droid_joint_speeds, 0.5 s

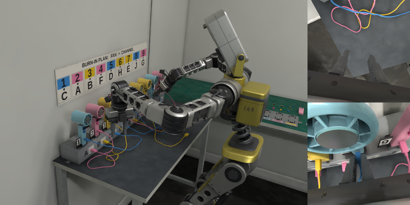R joints 96 48 -109 105 51 -55 71, 566 -210 120, 64 2 -77, 3 -100 0, 11. L joints 100 81 -93 98 92 -97 -15, 395 450 183, 1 0 -100, -53 -85 -1, 42. Torso joints 390. Base. Camera -254 1376 808, 43 -82 -39, -87 -49 6

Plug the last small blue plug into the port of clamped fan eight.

[0.00, -0.02, -0.01, -0.04, 0.01, 0.02, -0.01, 0.95, -0.01, 0.00, 0.00, 0.00, 0.00, 0.01, 0.00, 0.61, 0.004, 0.000, 0.000, 0.000]
